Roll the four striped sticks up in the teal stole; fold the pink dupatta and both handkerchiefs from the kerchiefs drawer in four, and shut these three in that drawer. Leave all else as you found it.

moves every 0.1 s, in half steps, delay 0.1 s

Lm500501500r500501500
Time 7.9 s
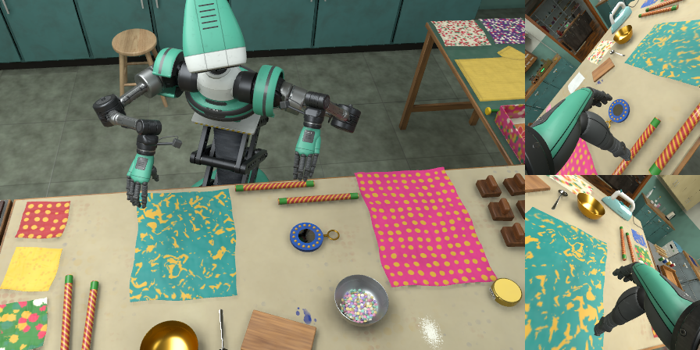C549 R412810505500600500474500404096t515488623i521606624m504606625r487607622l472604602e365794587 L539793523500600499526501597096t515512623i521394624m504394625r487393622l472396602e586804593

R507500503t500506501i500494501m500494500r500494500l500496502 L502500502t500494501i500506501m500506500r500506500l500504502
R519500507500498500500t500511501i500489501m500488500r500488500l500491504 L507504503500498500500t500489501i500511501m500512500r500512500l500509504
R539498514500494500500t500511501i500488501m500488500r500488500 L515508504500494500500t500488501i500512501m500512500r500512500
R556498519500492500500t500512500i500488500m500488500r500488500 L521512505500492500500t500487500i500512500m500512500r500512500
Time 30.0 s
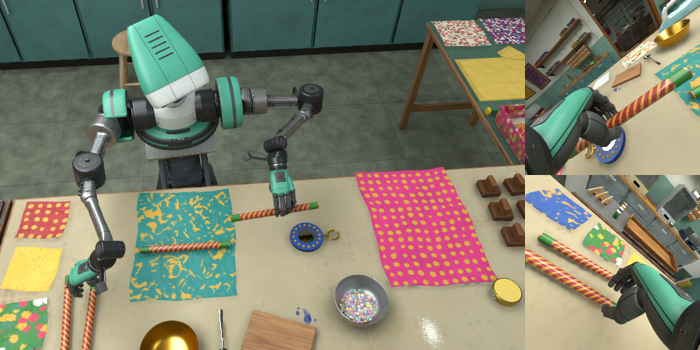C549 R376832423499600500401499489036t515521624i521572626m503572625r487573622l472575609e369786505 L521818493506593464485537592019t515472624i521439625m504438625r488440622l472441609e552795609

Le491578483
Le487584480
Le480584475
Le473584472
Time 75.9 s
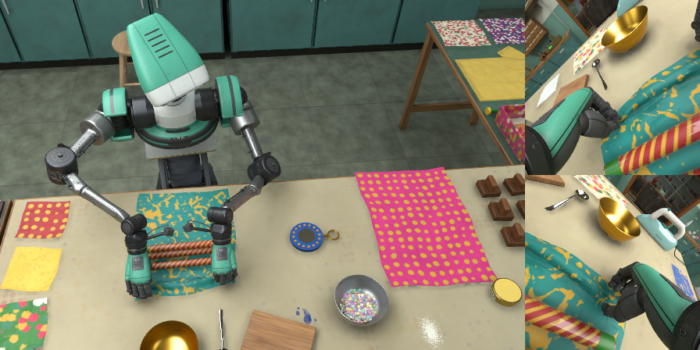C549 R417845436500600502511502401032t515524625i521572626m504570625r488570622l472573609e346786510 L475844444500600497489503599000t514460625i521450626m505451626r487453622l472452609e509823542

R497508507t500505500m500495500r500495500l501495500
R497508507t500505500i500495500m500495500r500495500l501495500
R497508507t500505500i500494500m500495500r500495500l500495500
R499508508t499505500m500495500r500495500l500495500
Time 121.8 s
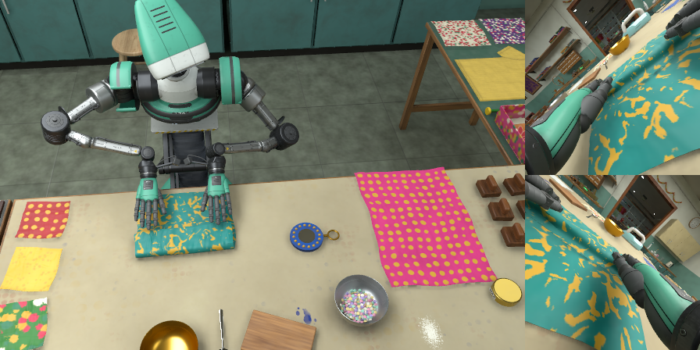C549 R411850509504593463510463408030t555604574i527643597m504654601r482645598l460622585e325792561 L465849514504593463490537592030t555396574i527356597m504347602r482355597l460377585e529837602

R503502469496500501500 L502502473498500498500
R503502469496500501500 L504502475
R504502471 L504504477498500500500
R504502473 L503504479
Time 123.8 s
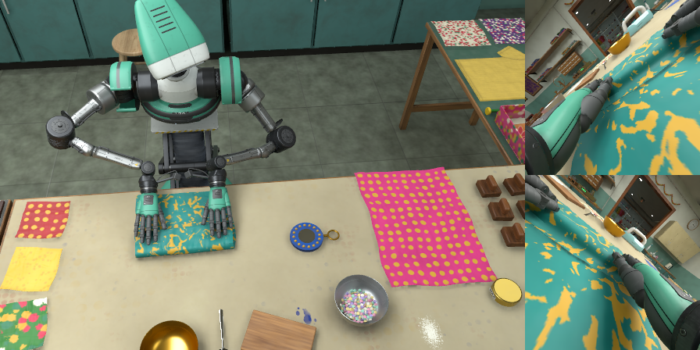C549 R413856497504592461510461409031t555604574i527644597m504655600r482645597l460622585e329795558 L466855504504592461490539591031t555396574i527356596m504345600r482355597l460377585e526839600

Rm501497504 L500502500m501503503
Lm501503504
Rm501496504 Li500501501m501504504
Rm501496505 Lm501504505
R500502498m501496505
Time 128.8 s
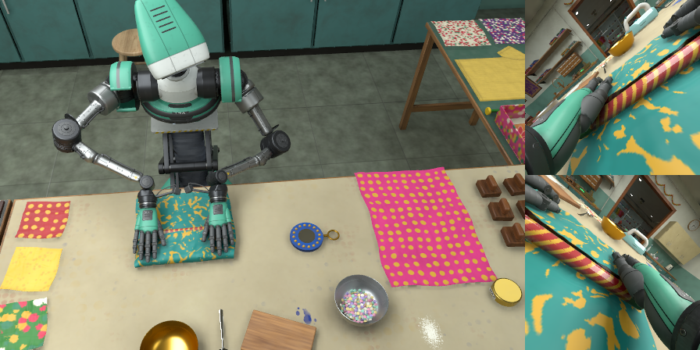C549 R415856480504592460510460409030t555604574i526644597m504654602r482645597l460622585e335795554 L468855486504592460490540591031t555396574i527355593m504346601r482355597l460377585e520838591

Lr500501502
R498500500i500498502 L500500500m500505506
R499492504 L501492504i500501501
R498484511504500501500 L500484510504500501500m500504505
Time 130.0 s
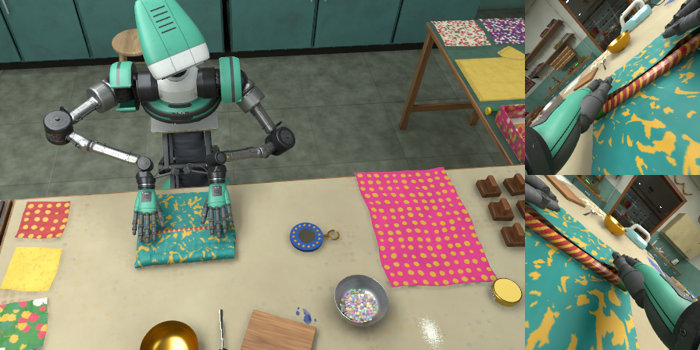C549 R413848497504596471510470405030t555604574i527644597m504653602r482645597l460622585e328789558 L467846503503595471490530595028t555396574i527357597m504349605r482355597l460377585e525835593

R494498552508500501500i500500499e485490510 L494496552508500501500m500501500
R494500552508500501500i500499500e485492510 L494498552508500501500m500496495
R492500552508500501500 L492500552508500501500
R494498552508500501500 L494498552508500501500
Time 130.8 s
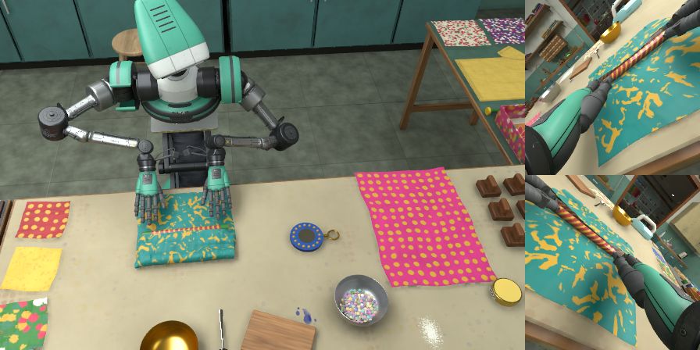C549 R410849519502598481511481402029t555604574i527643597m504653602r482645597l460622585e323788562 L464848525501598481489519598028t555396574i527357597m504350606r482355597l460377585e529836600

R500530498502500500500 L500532498m500497496e505504505
R501518492 L501520492
hold
R500502500 Lm500496494
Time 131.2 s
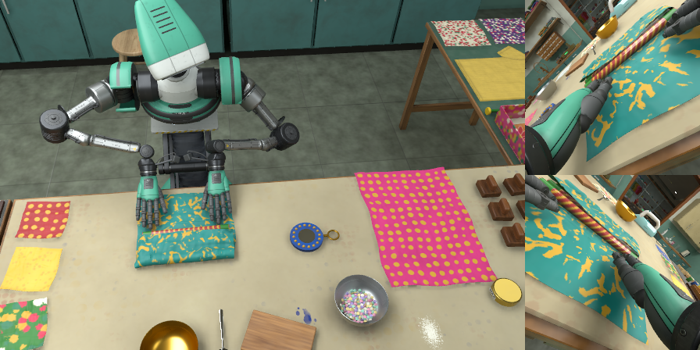C549 R410854518502598483511482402029t555604574i527643597m504653602r482645597l460622585e324790562 L464854525502598483489518598028t555396574i527357597m504350606r482355597l460377585e529837602

Lm500500499
Lm500496495
Lm500501500
L502500500m500496494
R501498496 L501500496m500500499
R501498492 L501500492m500495494
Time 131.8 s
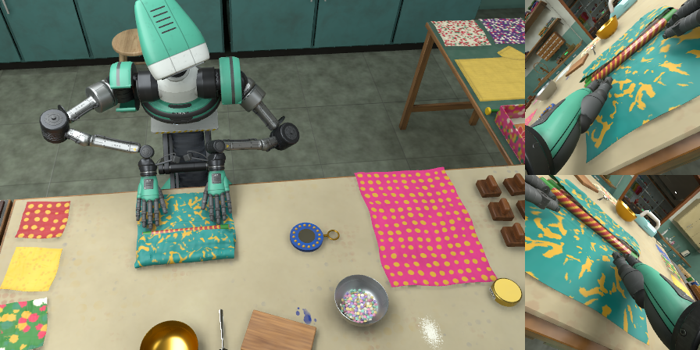C549 R410855518502598483511482402029t555604574i527643597m504653602r482645597l460622585e324790561 L464853524502598482489518598028t555396574i527357597m504350607r482355597l460377585e529837602

R502500488 L502500488m500496494
R502500486 L502500486m500495493
R501500484 L501500484m500500499
R501498484 L501500484
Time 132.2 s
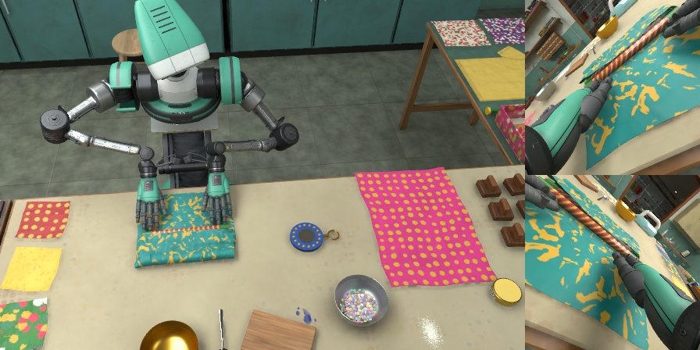C549 R411855516502598483511483402029t555604574i527643597m504653602r482645597l460622585e324790561 L464854522502598483489517598029t555396574i527357597m504348605r482355597l460377585e529837601

R501498484 L501500484m500497496
R503500483 L501500484
R503500483 L503500481m500495494
R501500484 L503500481m500496494
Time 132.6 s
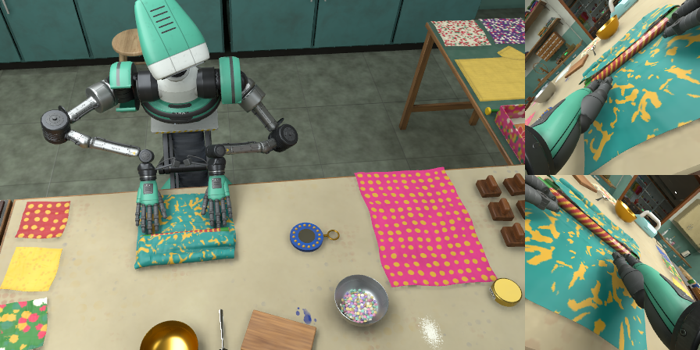C549 R411854512502598483511482402029t555604574i527643597m504653602r482645597l460622585e325790560 L465854518502598483489518598028t555396574i527357597m504350606r482355597l460377585e527837599

R501500484m500501500 L501500484m500496494
R502500486 L502498486m500496494
R502500489 L502498489m501496493
R501498494 L501500494m501496493
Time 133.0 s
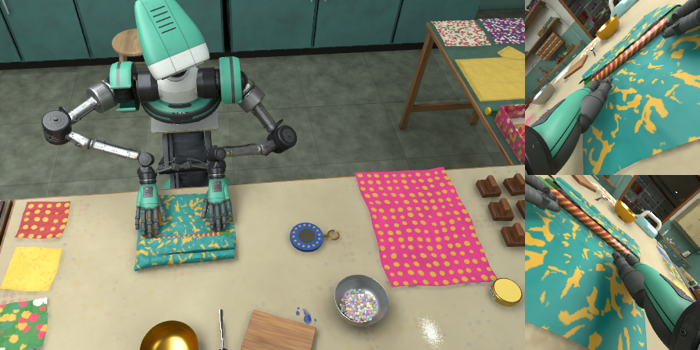C549 R412855509502598483511483402030t555604574i527643597m504654602r482645597l460622585e326791560 L465854515502598483489517598029t555396574i527357597m504348604r482355597l460377585e526837597

Lm501497493
Lm500496492
L500498500
R500500500 Lm500496492
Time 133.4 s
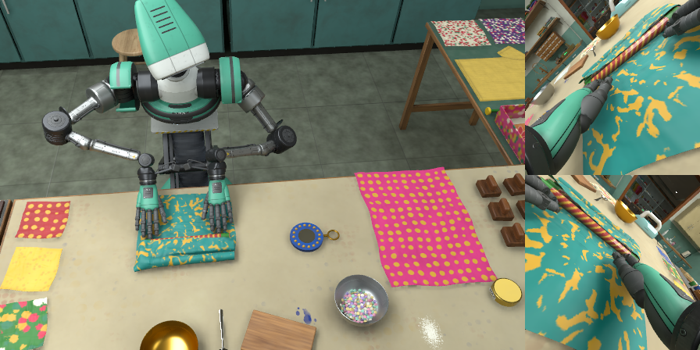C549 R412855508502598483511482402030t555604574i527643597m504653602r482645597l460622585e326791560 L465854514502598483489517598030t555396574i527357597m505345599r482355597l460377585e526837597

Lm500499496
Lm500501501
Lm500502506
R500502500 Lm500502506
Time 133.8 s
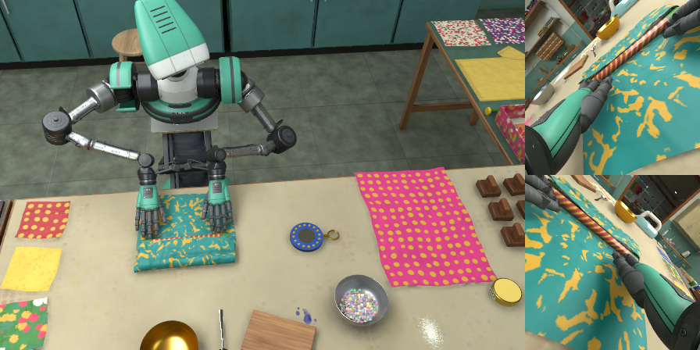C549 R412855508502598482511482402030t555604574i527643597m504654602r482645597l460622585e326791560 L465853514502598483489517598031t555396574i527357597m505343593r482355597l460377585e526837597

Re506492497
R500500500
Lm500502503
Rm500500499 Lm500502504
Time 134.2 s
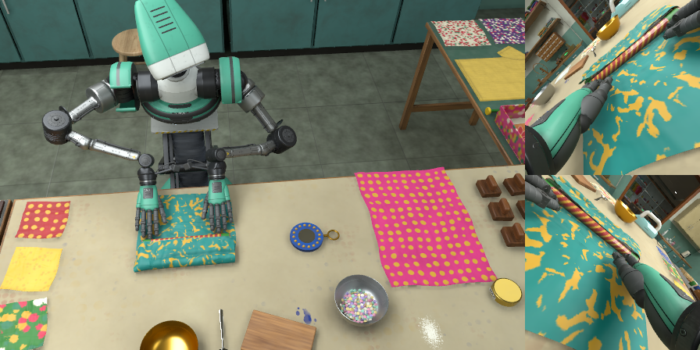C549 R412855508502598482511482402030t555604574i527643597m504654602r482645597l460622585e327789559 L465853514502598482489518598031t555396574i527357597m505344598r482355597l460377585e526837597

R499492504498500500500 L499496504500500500500m499503504
R499486508496500501500 L498488511496500499500m499505506
R500478502490500500500 L501478504490500500500m500503503
R502474489486500498500 L502474489486500498500m501500500
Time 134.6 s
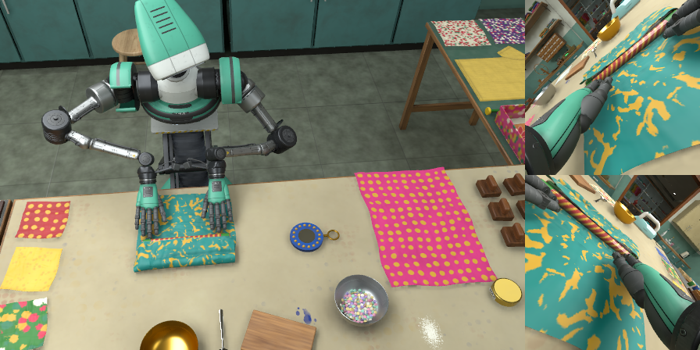C549 R412853509502598481511481402030t555604574i527643597m504653601r482645597l460622585e326789560 L465852515502598481489520597029t555396574i527357597m504347603r482355597l460377585e527837597

R504478471483500497500m500500501 L504478471486500498500m500499498
R505488457486500498500 L503488457486500498500
R506498450490500500500 L506496450488500498500m500499499e494494487
R506502448490500500500 L508502448490500500500
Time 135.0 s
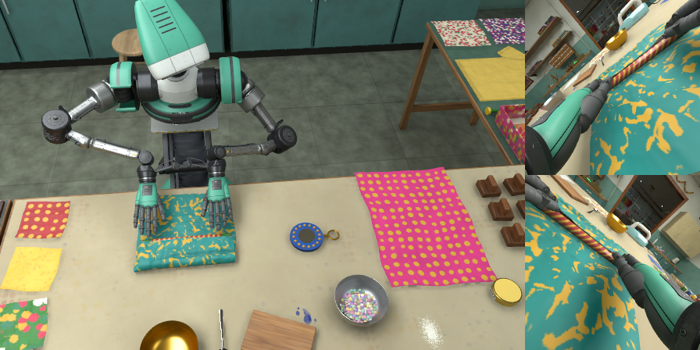C549 R412849503503595470510470405030t555604574i527643597m504654602r482645597l460622585e327789559 L466848509503595470489530595029t555396574i527357597m504347602r482355597l460377585e526837596

R506502448491500497500 L506504448492500499500
R506506448493500497500e517504489 L506504448494500499500
R506508450496500499500e518502489 L506508450
R507510454496500501500e520504489 L505512455496500501500
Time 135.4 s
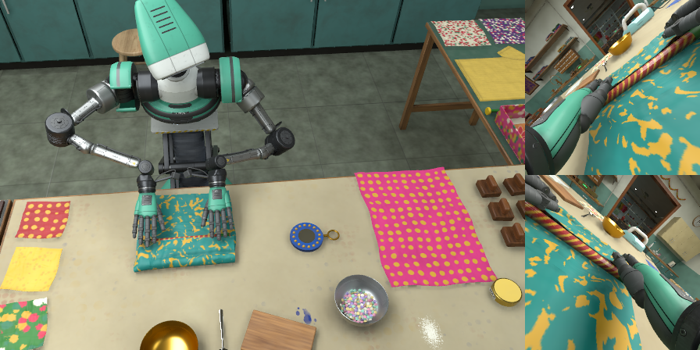C549 R414850491504594465510465407030t555604574i527643597m504653602r482645597l460622585e330791557 L467848497504594465490535593030t555396574i527357597m504346602r482355597l460377585e524836593

R505512467 L505514467
R501516480 L503516479
R501510492 L500510490
hold
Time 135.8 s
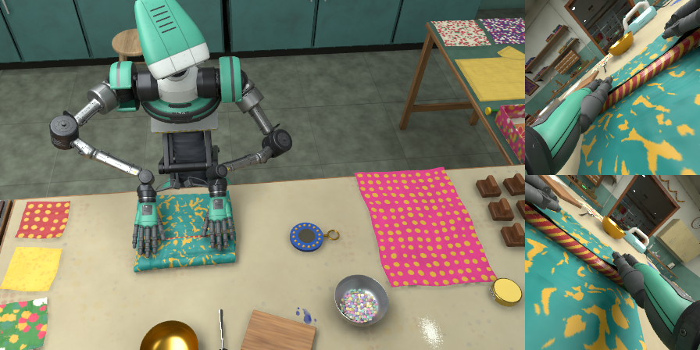C549 R414853483504593464510464407030t555604574i527643597m504653602r482645597l460622585e334792555 L468852489504593464490537593030t555396574i527357597m504347602r482355597l460377585e521836591

R500498500
hold
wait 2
R500502500 L500502502
R500506502 L500506502
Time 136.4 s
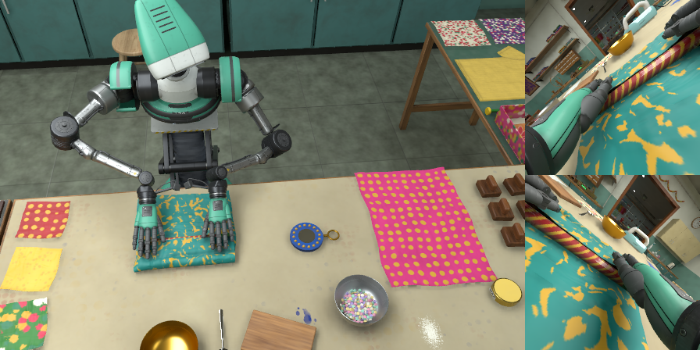C549 R414853483504593464510463408030t555604574i527643597m504653602r482645597l460622585e334792555 L468852489504593463490537592030t555396574i527357597m504347602r482355597l460377585e521836591

R501510504 L500510502
R499510508 L499512506
R498508514 L498508512
R497502519 L497502519
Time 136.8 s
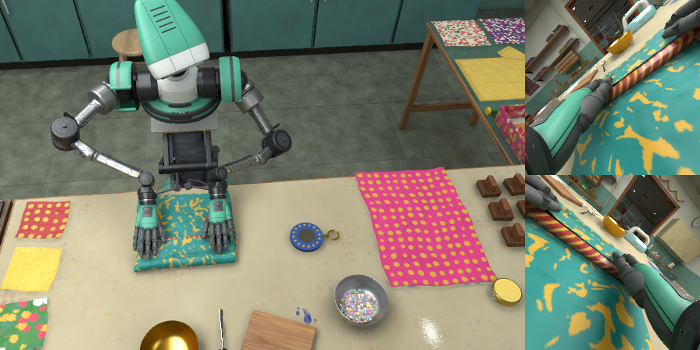C549 R414855484504593463510463408030t555604574i527643597m504653602r482645597l460622585e334793555 L468854490504593463490537592030t555396574i527356596m504347602r482355597l460377585e521837592

R497502521 L498502523i500501502
R497502521 L497502521r500501501
R497502521i499499503r501499501 L497502521i500502503r500501502
R497502521 L497502521m500501501r500501502
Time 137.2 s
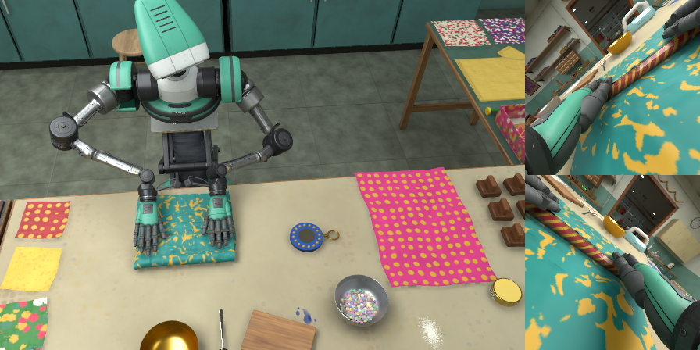C549 R414855488504593463510463408030t555604574i527644595m504654602r482646596l460622585e332794556 L467854494504593463490538592031t555396574i527355596m504346601r482354596l460377585e522838594

R497502521r501498502e494494503 L499502520
R497502521 L499502520m500503503r500502502
R497504521i500499501m500497502 L497502521i501501500m500503504
R497504519i500500499r500499501 L497502521i500500499
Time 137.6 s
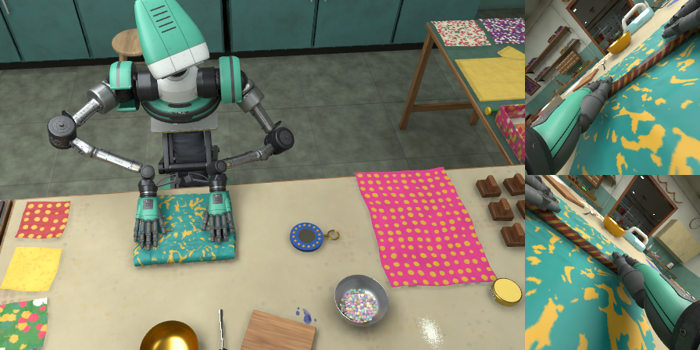C549 R413855493504593463510462408031t555604574i526644597m504655600r483645597l460622585e331793557 L467854498504593463490538592030t555396574i526357598m505345599r483355598l460377585e524838596

R497504519m500497503r499500500 L497504521m500503504r500499499
R497504521i500499500m500496504 L497506521
R497506521r499501500 L497506519m500504504e509496507
R497506521m500497504 L499504518i500501502
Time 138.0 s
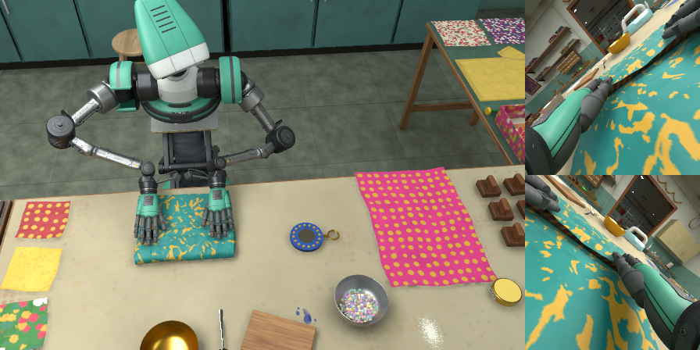C549 R413855497504593462510462408030t555604574i527644596m504654600r482645597l460622585e329794558 L466854503504593462490538592030t555396574i527356595m505346601r482354597l460377585e525839599

R497506521m500497503 L499504518
R497504521i500498503m500498503r500498502 L497504521i500502502
R497504521i500498504 L497504521m499503503r500502502
R497504519 L497504519i500502503
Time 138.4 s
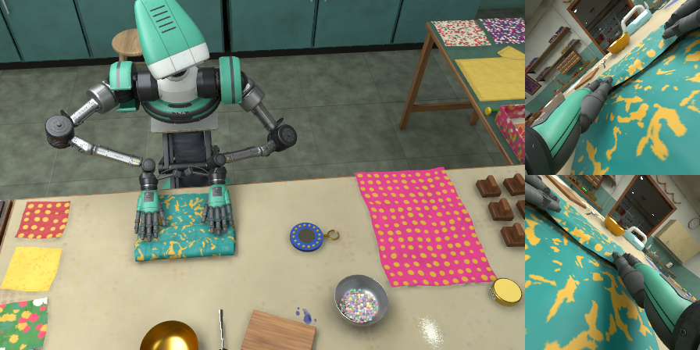C549 R412856501504593462510462408030t555604574i527645595m504653601r482646596l460622585e328795559 L466854507504592462490538592030t555396574i527355596m505347602r483354596l460377585e527838601

R498506514i501497504m500497504r500498502e498494500 L498506514i500502503
R499506508i501498502r500498502 L500506510r500502503
R501506504m500496505r500497502 Lm500503504
Ri500497503 Li500503502r500503503
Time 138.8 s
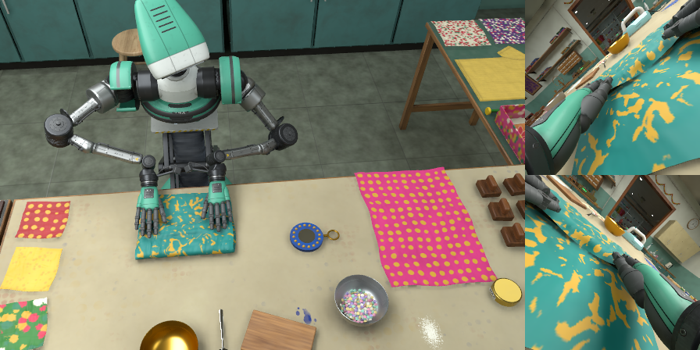C549 R412855504504592462510461408031t555604574i527645596m504654601r482645597l460622585e327794559 L465854511504592462490539592030t555396574i527356596m504346601r482354596l460377585e528839602

Rm500495505
Ri500497504r501498503 Lm500504505
Rr501498503
Ri500497503 Li500501502
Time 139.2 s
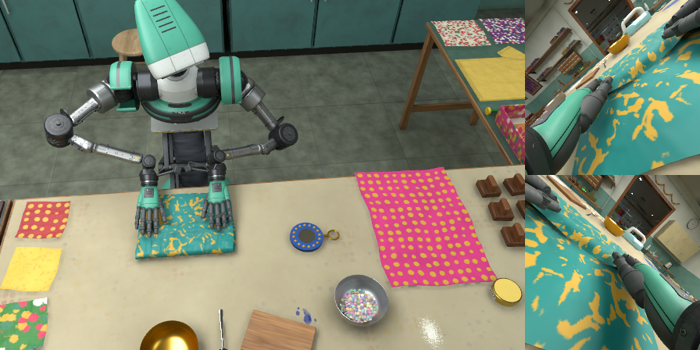C549 R412855505504592462510461408030t555604574i527644597m504654601r482644597l460622585e327794559 L465854511504592462490539592029t555396574i527358597m504346601r482355597l460377585e528839603

Rr500499501
Rm500496505r500500501
Ri500498502 Li501501501r500502503
hold
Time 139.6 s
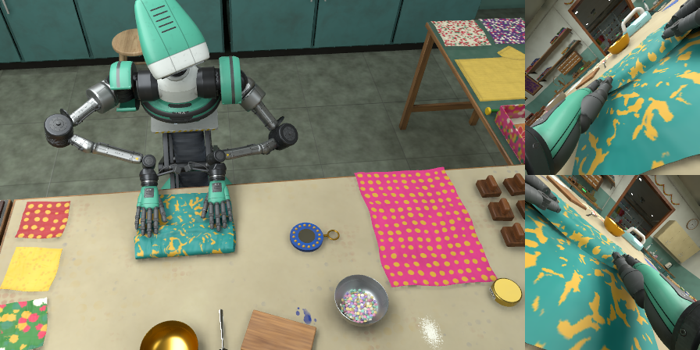C549 R412855505504592461510461408030t555604574i527643597m504654601r482644598l460622585e327794559 L465854511504592461490539592030t555396574i527357597m504346602r482355597l460377585e528839603

Ri500498502m500495505 Lm500504504
Rr500499501
Lr500502502
Rm500495505 Li500500501r500503503
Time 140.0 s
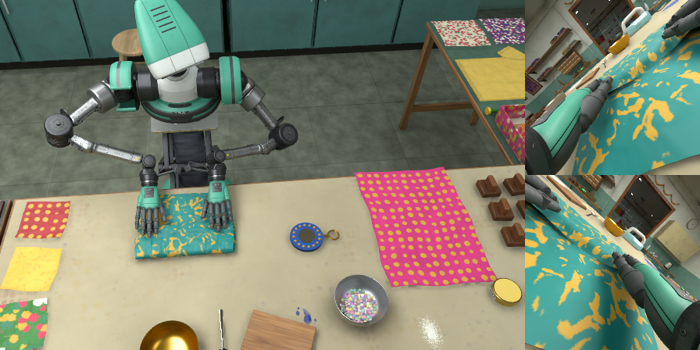C549 R412855505504592461510461408030t555604574i527643597m504654602r482645598l460622585e327794559 L466854511504592461490539592029t555396574i527357597m504346602r482355597l460377585e528839603

Rr500499500 Lm500504504r500502502
Lr500503503
Li499500500
Rm500495506
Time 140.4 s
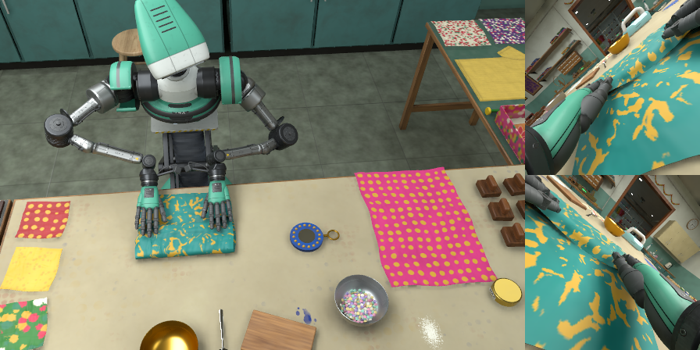C549 R412855505504592461510461408029t555604574i527643597m504653602r482644598l460622585e327794559 L466854511504592461490539592030t555396574i527356596m504347602r482355597l460377585e528839603

Rr500501500 Li500500499
Ri500499501
hold
Ri500499502 Li500501500
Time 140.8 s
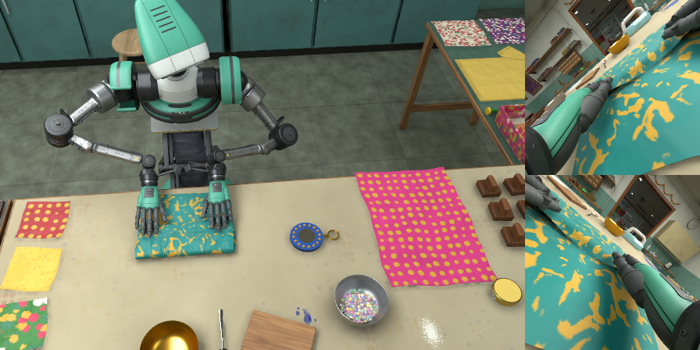C549 R412855505504592461510461408030t555604574i527643597m504654601r482645597l460622585e327794559 L465854511504592461490539592030t555396574i527356597m504347602r482355597l460377585e528839603

Ri501499502 Li500500498
Li500500499
Li500500498
Ri500499501 Li501498496m500502503
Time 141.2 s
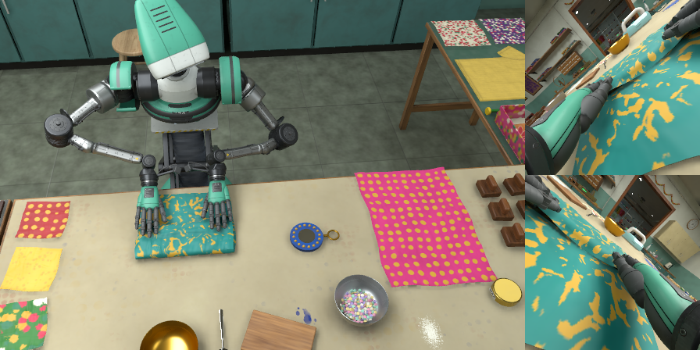C549 R412855505504592461510461408030t555604574i527644597m505654602r482645597l460622585e327794559 L465854511504592461490539592029t555396574i526357597m504348603r482356598l460377585e528839603

Rm499494506 Li500502500r500501502
Ri500498502 Li501499495
Li501498495r500502502
Li501499496m500502502
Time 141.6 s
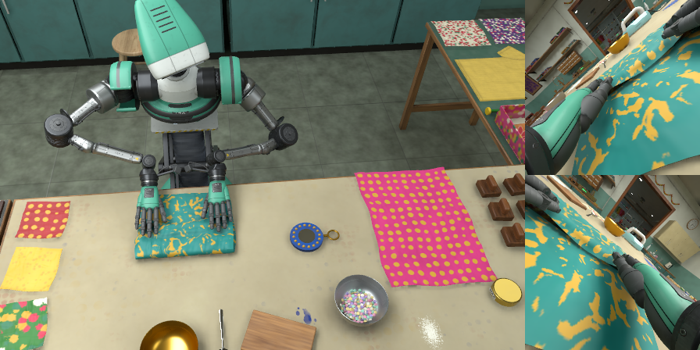C549 R412855505504592461510461408030t555604574i527644596m504653602r482645597l460622585e327794559 L466854511504592462490538592030t555396574i527356595m504347603r482355597l460377585e528839603

Ri500497503r500499501 Li500498500r500501501
Li500499500r500502502
Li499502505
Rm500495505r500499501 Lm500501501
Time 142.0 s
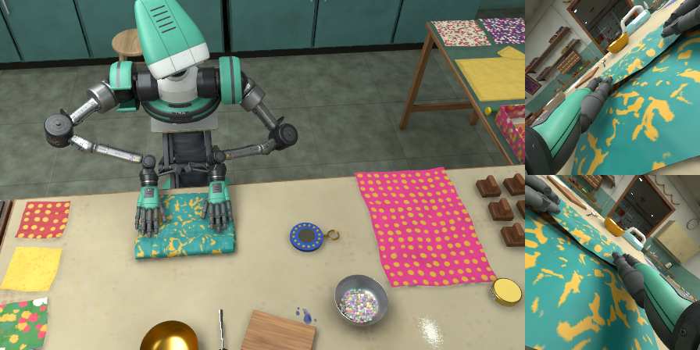C549 R412855504504592461510461408030t555604574i527644596m504653602r482645597l460622585e327794559 L466855511504593462490538592031t555396574i528353592m504347603r482355597l460377585e528839602

Li499503504
Rm500496505 Li500502502r501502502
Ri500498503m500495505r500499500
Rm500496505 Li500502502m500499499
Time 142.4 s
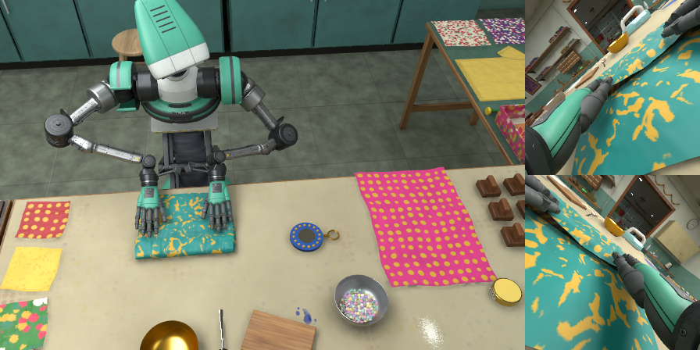C549 R412855505504592461510461408029t555604574i527643597m504653603r482645597l460622585e327794559 L466855511504593463490538592030t555396574i527355595m504348604r482356598l460377585e528839602

hold
Rm500496504 Lm500499498
Rr500499501 Li500502503m500499499
Rm501496504 Lr499501501
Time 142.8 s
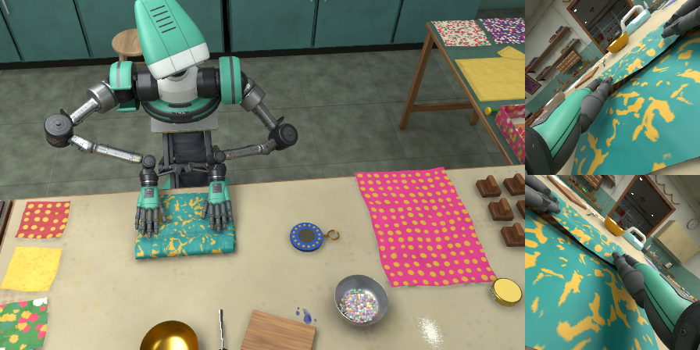C549 R412855504504592462510461408030t555604574i527644597m504653602r482644597l460622585e327794559 L466855511504593463490538592030t555396574i527356595m504347603r483356598l460377585e528839602

Rr500499502 Li499503503
Ri500497503 Lr499500501
Rr500500501 Li499503503
Ri499497503
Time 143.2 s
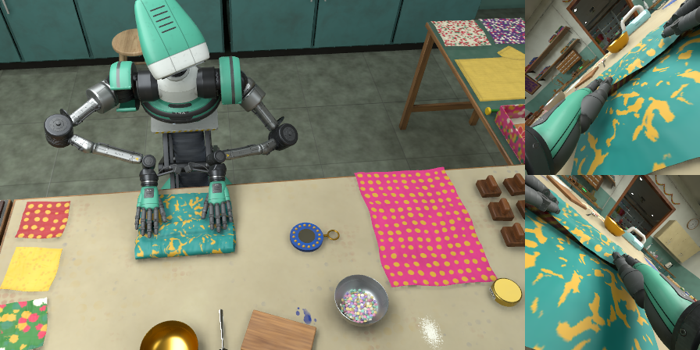C549 R412855504504592462510461408030t555604574i527644597m505654602r482644598l460622585e327794559 L466855511504593463490537592030t555396574i527356596m504346602r482356598l460377585e528839602

Li500503504r501500500
L500502500
hold
Rm500495505 Li500504504
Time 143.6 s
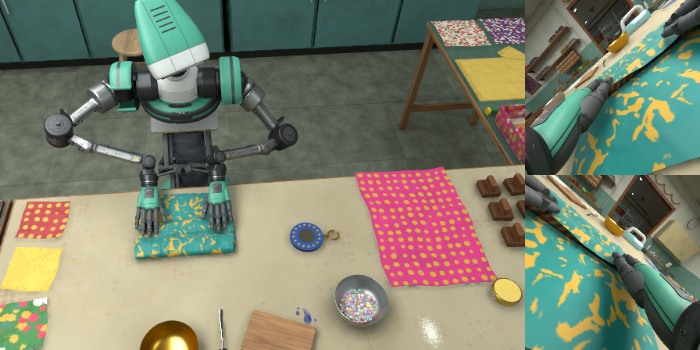C549 R412855504504592462510461408030t555604574i527644597m505654602r482645598l460622585e327794559 L466855511504593463490537592030t555396574i527356596m504346602r483355598l460377585e528839602

Lr500500499
R498508502 L500502502
R499508506 L501502504i500504504
R500508510m500495506 L499502508
R498508512 L498502512
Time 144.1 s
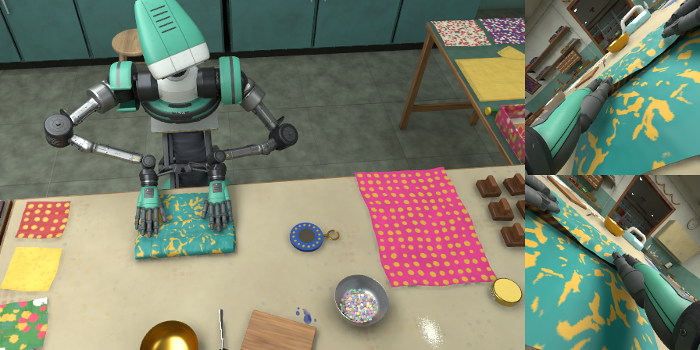C549 R412855505504592462510461408030t555604574i527644597m504654601r482645598l460622585e327794559 L466855511504593463490537592030t555396574i527356596m504346602r483355597l460377585e528839603

R496508515i500497503 L498502514
R496506515i500497503 L498502514i499504505
R498506514r500500499 L498502514
R499506516 L498502514i499504505
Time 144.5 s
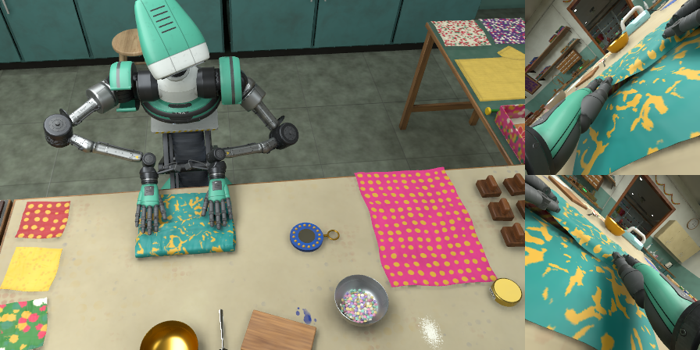C549 R412855508504592462510462408029t555604574i526642599m505655601r482645598l460622585e326794560 L465855514504593463490538592030t555396574i527356596m504346602r483355597l460377585e529839604

R499506516i500500501m500493508 L500504514
R498506514i500500501 L500504514
R498506511m500495505r500500501 L500504510
R499506506m500496504 L499504506
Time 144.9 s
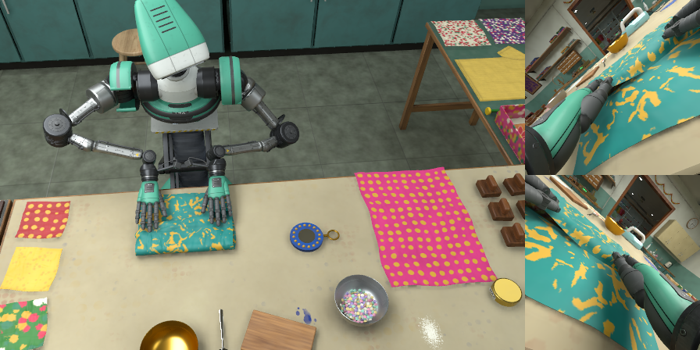C549 R411855511504592462510462408029t555604574i526644597m504652604r482645596l460622585e325795561 L465854517504593462490538592030t555396574i527356596m504346602r483355597l460377585e530839606

R501506504i501498501
Rm500497503 L500504502i499505506
hold
Rm500498502r500499501
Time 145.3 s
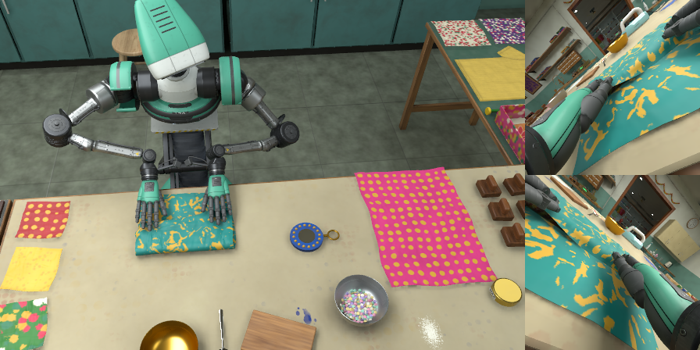C549 R411855512504592462510462408029t555604574i527643597m504652604r482646597l460622585e325795561 L465854518504593462490538592030t555396574i527356596m504346602r483355597l460377585e530839606

Lr500500501
Rm501498502r500498502
Rm501498502 Li498506506
Rm501499501
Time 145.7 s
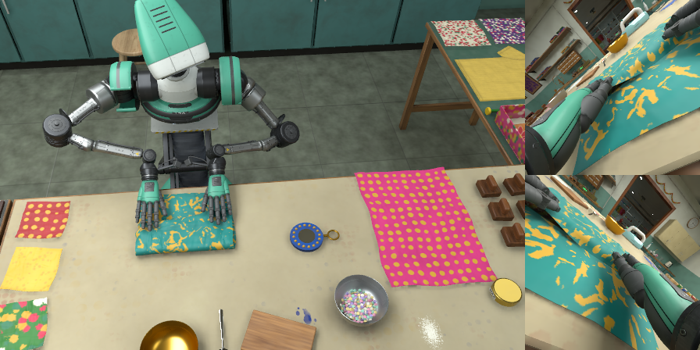C549 R411855512504593462510462408029t555604574i527643596m504652604r482646596l460622585e325795561 L465854518504593462490538592030t555396574i527356596m504346602r483355597l460377585e530839606

Ri500499502
Rr500498503
Rr500497503
Rm500500501 Li499506506
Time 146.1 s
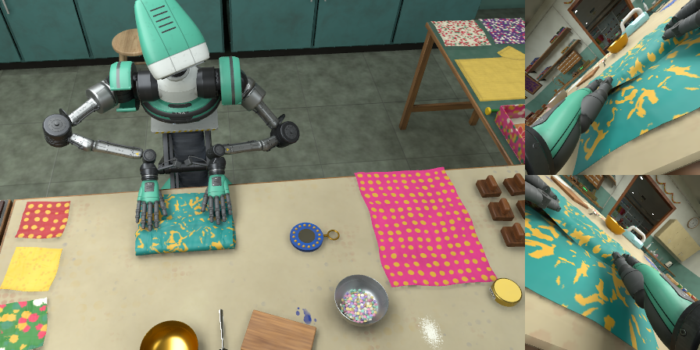C549 R411856512504593463510462408029t555604574i527644596m505652603r482646596l460622585e325795561 L465854518504592462490538592030t555396574i527356597m504346602r483355597l460377585e530839606

Ri500498502m499500500
Rr501497503
Rm500500499
Rr501498503
hold
